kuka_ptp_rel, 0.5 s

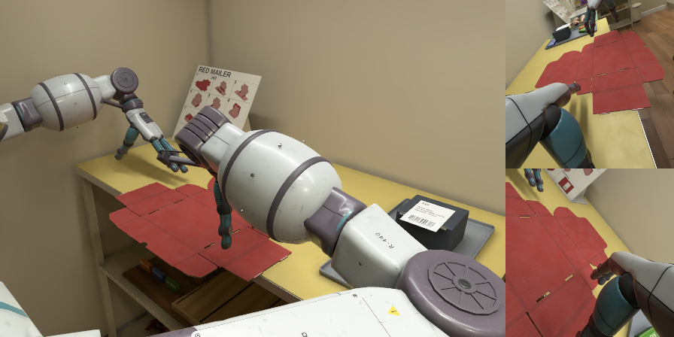R joints 121 29 -76 119 56 -96 62, 677 38 917, 1 -16 -99, 94 33 -4, 119, tips 21 -14 152, 30 130 153, 6 130 155. L joints 116 66 -70 72 113 -91 -58, 744 530 887, -19 5 -98, -35 93 11, 119, tips 20 35 142, 37 -178 119, 6 -189 126. Torso joints 273. Base. Camera 141 -510 1377, 66 64 -40, 70 -72 0

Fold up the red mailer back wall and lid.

R: PTP_REL {A1 3.33, A2 -6.64, A3 -6.36, A4 1.74, A5 -8.66, A6 -0.27, A7 -7.30}
L: PTP_REL {A1 3.40, A2 -16.97, A3 0.89, A4 -32.40, A5 0.13, A6 -11.87, A7 -26.83}
